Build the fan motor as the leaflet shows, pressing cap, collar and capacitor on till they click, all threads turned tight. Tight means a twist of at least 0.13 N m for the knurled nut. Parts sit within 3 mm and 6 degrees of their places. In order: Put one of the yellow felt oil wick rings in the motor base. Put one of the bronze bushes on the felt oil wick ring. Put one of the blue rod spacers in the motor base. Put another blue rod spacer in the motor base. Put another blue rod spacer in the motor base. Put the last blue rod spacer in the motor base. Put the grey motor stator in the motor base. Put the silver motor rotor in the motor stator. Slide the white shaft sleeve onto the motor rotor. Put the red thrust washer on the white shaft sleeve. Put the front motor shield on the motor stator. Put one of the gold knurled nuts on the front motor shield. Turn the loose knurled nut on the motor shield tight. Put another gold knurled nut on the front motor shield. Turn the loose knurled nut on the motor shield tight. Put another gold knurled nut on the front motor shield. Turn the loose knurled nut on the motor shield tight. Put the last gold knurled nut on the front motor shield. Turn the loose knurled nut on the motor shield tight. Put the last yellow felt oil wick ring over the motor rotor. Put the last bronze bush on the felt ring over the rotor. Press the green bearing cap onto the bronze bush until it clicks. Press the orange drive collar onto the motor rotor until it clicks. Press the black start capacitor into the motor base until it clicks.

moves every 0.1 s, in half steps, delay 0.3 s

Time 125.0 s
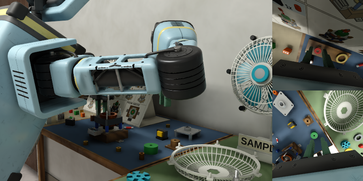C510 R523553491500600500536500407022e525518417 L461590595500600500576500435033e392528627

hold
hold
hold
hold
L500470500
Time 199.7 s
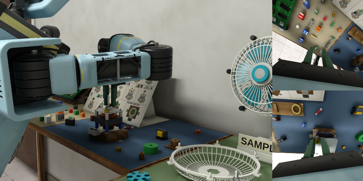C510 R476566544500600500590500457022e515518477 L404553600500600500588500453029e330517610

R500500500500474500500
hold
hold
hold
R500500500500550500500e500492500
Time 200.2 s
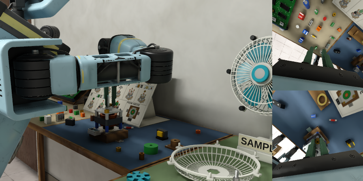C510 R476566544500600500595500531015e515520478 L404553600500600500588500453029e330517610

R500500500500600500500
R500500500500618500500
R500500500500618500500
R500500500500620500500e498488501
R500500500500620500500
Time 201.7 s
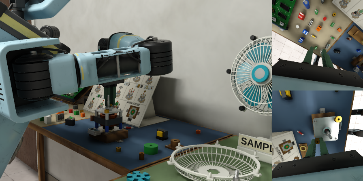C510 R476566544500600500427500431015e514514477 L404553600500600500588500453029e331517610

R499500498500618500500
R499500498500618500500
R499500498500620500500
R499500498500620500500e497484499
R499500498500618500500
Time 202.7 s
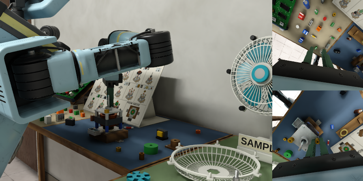C510 R476566544500600500490500599015e514508476 L404553600500600500588500453029e330517610

R497500499500568500507
R497500499500524500500
R500500500500504500500
hold
hold
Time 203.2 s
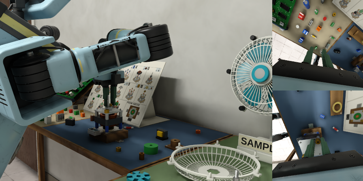C510 R475566544500600500569500572022e513504476 L404553600500600500588500453029e331517610

R500500500500450500500
R500500500500402500500
R502500499500384500500
R500500500500382500500e503512501
R500500500500380500500
R501500502500380500500
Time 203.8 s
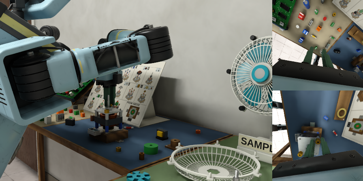C510 R475566544500600500540500592022e513506476 L404553600500600500588500453029e331517610

R500502500500382500500
R500500500500382500500
R500500500500380500500e499508503
R500500500500380500500
R500498500500382500500
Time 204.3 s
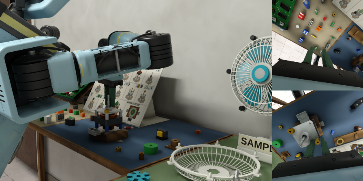C510 R476566544500600500435500576022e514510477 L404553600500600500588500453029e330517610

R500500500500382500500
R500502500500382500500e502508499
R500500500500380500500
R500500500500380500500
R500500500500382500500
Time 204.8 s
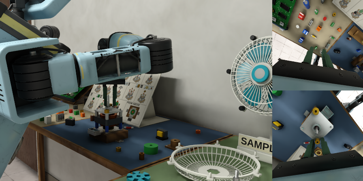C510 R476566544500600500403500476022e514514477 L404553600500600500588500453029e331517610

R500500500500382500500
R500500500500380500500e500502500
R500500500500380500500
R500500500500382500500
R500502500500382500500
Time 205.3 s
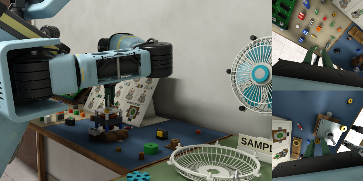C510 R476566544500600500479500402022e515516477 L404553600500600500588500453029e331517610

R500500500500382500500
R500500500500380500500
R500500500499380498500e499502503
R500500500499382498500
R500500500500390500478
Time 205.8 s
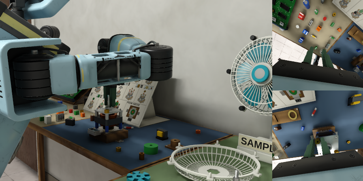C510 R476566544500600500579500438022e515518477 L404553600500600500588500453029e330517610

R500500500500430500500
hold
R500500500500496500500
hold
hold
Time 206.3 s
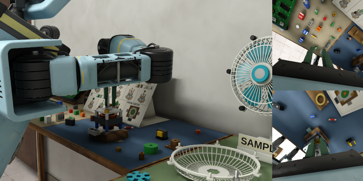C510 R476566544500600500596500529015e515520478 L404553600500600500588500453029e331517610

R500500500500550500500
R500500500500600500500e501490497
R500500500500618500500
R500500500500618500500
R500500500500618500500
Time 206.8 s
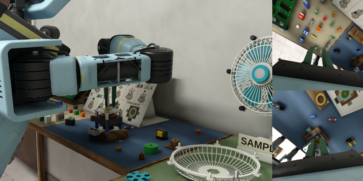C510 R476566544500600500599500517015e515520478 L404553600500600500588500453029e331517610

R500500500500618500500e501492497
R500500500500620500500
R500500500500620500500
R500500500500618500500
R500500500502618499500e499484498
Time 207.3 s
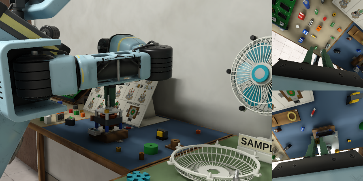C510 R476566544500600500560500420015e515518478 L404553600500600500588500453029e331517610

R500500500502620499500
R501500497500620500500
R501500497500618500500
R499500498500618500500
R499500498500620500500e498488501
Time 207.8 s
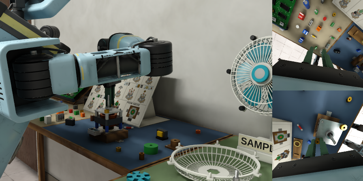C510 R476566544500600500454500411015e514515477 L404553600500600500588500453029e331517610

R499500498500620500500
R499500498500618500500
R499500498500618500500
R499500498500620500500e500486496
R499500498500620500500
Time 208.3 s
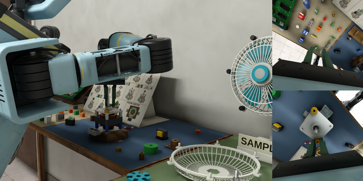C510 R476566544500600500400500502015e514513477 L404553600500600500588500453029e331517610

R499500498500618500500
R499500498500618500500e497486499
R497500499500618500500
R497502499500618500500
R497502499500618500500e496482500
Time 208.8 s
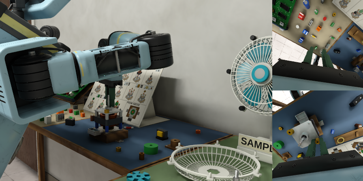C510 R476566544500600500458500591015e514510477 L404553600500600500588500453029e331517610

R497502499500612500510
R497502499500570500507
R500500500500524500500
R502498499500504500500
hold
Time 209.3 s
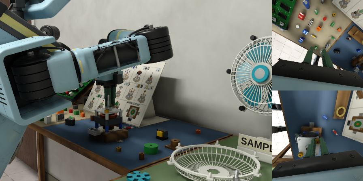C510 R476566544500600500561500579023e513505476 L404553600500600500588500453029e331517610

hold
hold
R500500500500450500500
R500500500500400500500
R500500500500382500500
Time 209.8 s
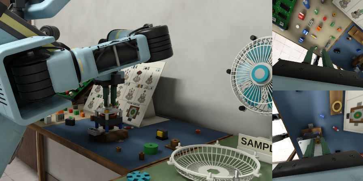C510 R476566544500600500570500572022e513505476 L404553600500600500588500453029e331517610

R500500500500382500500e503510498
R501500502500382500500
R500500500500382500500
R500502500500380500500
R500500500500380500500
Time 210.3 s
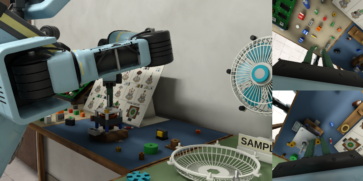C510 R476566544500600500485500599022e514508476 L404553600500600500588500453029e331517610

R500500500500382500500e501510502
R500500500500382500500
R500500500500382500500
R500500500500382500500
R500500500500380500500e499504503
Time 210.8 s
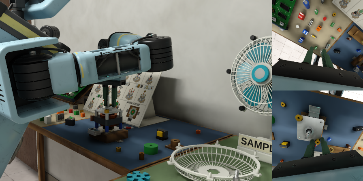C510 R476566544500600500405500531022e514512477 L404553600500600500588500453029e331517610

R500500500500380500500
R500500500500382500500
R500500500500382500500
R500500500500380500500
R500500500500380500500e500502500
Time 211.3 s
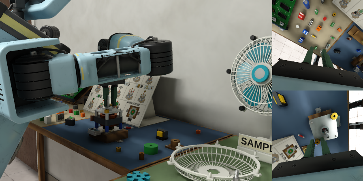C510 R476566544500600500431500428022e514514477 L404553600500600500588500453029e331517610

R500500500500382500500
R500500500500382500500
R500502500500382500500
R500500500500380500500
R500500500499380498500
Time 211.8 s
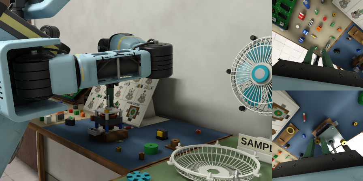C510 R476566544500600500534500406022e515516477 L404553600500600500588500453029e331517610

R500500500499382498500e500500500
R500500500500382500500
R500500500500390500478
R500500500500430500500
R500500500500474500500
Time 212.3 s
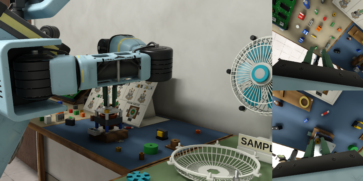C510 R476566544500600500599500489022e515519478 L404553600500600500588500453029e330517610

R498500501
hold
hold
R498500501500550500500
R498500501500600500500
R498500501500618500500e501490497
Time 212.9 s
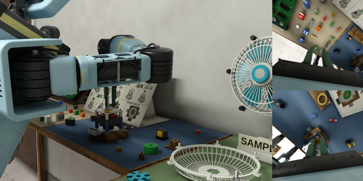C510 R476566544500600500595500531015e515520477 L404553600500600500588500453029e330517610

R500500500500618500500
R500500500500618500500
R500500500500618500500
R500500500502620499500
R500500500502620499500e501490497
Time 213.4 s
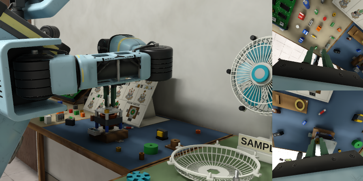C510 R476566544500600500588500453015e515518478 L404553600500600500588500453029e330517610

R502500499500618500500
R502500499501618502500
R502500499500620500500e502488495
R502500499500620500500
R501500497500620500500
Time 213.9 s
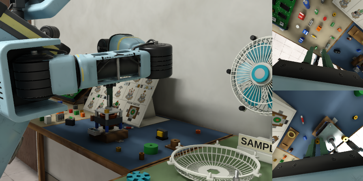C510 R475566544500600500497500400015e514517478 L404553600500600500588500453029e330517610

R501500497500620500500
R501500497500618500500e499484498
R501500497500618500500
R501500497500618500500
R498500497500620500500
